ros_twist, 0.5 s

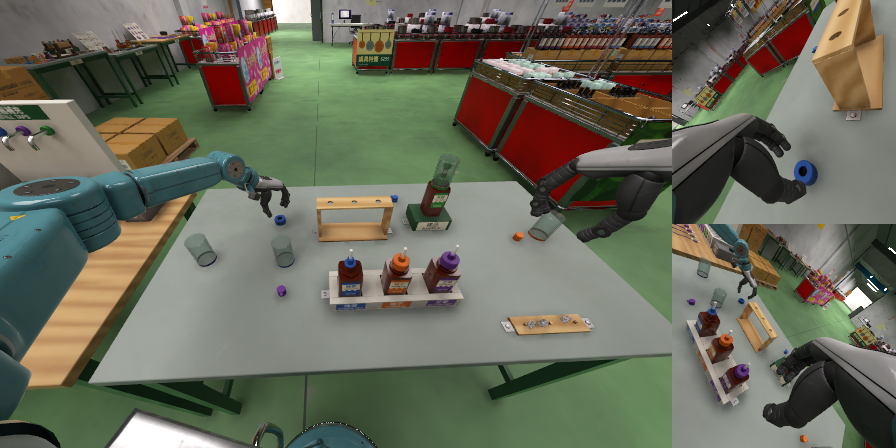R 461 -260 1114, 0 1 -100, 79 61 1, 44, tips 14 17 124, 24 76 125, 6 76 126. L 658 320 866, -1 0 -100, -92 38 1, 47, tips 15 -16 125, 23 -78 125, 6 -78 125. Base. Head 12 45. Camera 158 17 1341, 70 15 -70, 21 -98 0

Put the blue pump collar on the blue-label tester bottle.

right_twist: {linear: {x: -0.043, y: -0.093, z: -0.041}, angular: {x: -0.01, y: 0.00, z: 0.55}}
right_gripper: {position: 0.045}
right_thumb: {thumb_x: 0.000, thumb_y: 0.000, thumb_z: 0.000}
right_index: {index_x: 0.000, index_y: 0.000, index_z: 0.000}
right_middle: {middle_x: 0.000, middle_y: 0.000, middle_z: 0.000}
left_twist: {linear: {x: 0.004, y: 0.001, z: -0.010}, angular: {x: 0.00, y: 0.00, z: 0.02}}
left_gripper: {position: 0.047}
left_thumb: {thumb_x: 0.000, thumb_y: 0.000, thumb_z: 0.000}
left_index: {index_x: 0.000, index_y: 0.000, index_z: 0.000}
left_middle: {middle_x: 0.000, middle_y: 0.000, middle_z: 0.000}
cmd_vel: {linear: {x: 0.000, y: 0.000}, angular: {z: 0.000}}
head: {pan: 0.00, tilt: 0.00}
